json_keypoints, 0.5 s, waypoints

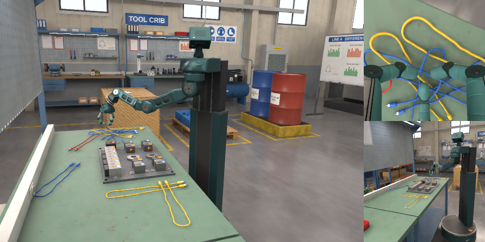R 223 -622 905, 1 -5 -100, -72 69 -4, 24, tips 0 -21 137, 17 10 137, -18 10 137. Base. Camera 1443 924 1414, -78 -57 -24, -60 80 2
{"arm": {"points": [221.8, -615.3, 1024.5, 239.1, -636.8, 905.7, 207.4, -606.3, 903.7], "thumb": [0.0, -20.5, 136.8], "index": [17.4, 10.0, 136.5], "middle": [-17.7, 10.2, 136.5]}, "base": [0.0, 0.0, 0.000]}

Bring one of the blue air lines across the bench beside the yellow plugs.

{"arm": {"points": [215.0, -622.9, 978.9, 233.3, -643.6, 860.1, 199.2, -615.4, 858.1], "index": [17.4, 10.5, 136.7], "middle": [-18.0, 10.2, 136.7]}}
